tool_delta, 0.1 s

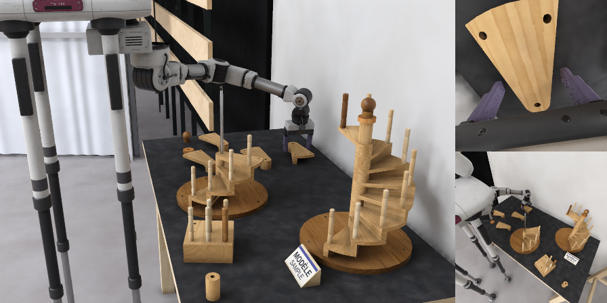R 282 712 1876, -3 99 16, -98 0 -20, 88. Base. Camera 746, 0 36 93, 100 0 0

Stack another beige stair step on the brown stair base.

R501501499500500500460 B500500500
